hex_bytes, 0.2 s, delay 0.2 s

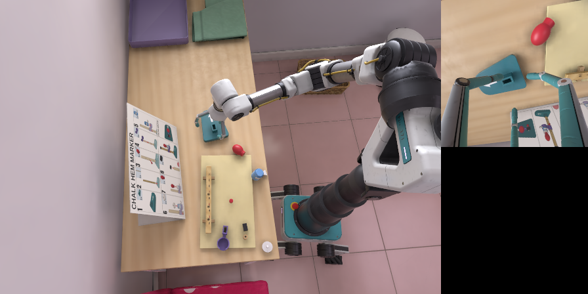R -43 1222 581, -14 99 1, -60 -7 -80, 87, tips 0 -36 199, 34 19 199, -64 38 199. Camera 2063, -2 93 37, 100 2 0

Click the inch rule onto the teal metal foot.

83F8C17B87B070D6829438008178007CC7DA80183D7D780D
